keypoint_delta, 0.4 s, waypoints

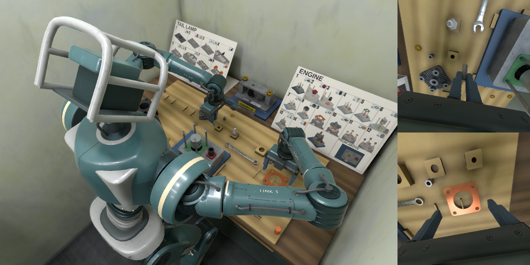R 248 879 506, -9 99 -9, 77 1 -64, 100. L 6 826 765, -10 99 9, -66 1 -75, 10. Base. Camera 947, -5 77 64, 100 7 0

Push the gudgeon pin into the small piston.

R500500500499500500500499500 L364468514590488430577488416 B500500500
